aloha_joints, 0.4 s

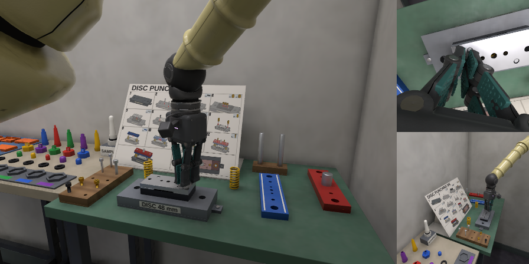R joints 159 48 8 130 -67 -53 -94, 541 -358 878, 1 -1 -100, 67 74 0, 7. Torso joints 522. Base. Camera 21 -429 1114, 97 8 -24, 8 -100 0
[2.771, 0.832, 0.147, 2.269, -1.177, -0.927, -1.639, 0.06, 0.522, 0.000, 0.000, 0.000]

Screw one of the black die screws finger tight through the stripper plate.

[2.773, 0.821, 0.141, 2.270, -1.169, -0.917, -1.591, 0.00, 0.522, 0.000, 0.000, 0.000]
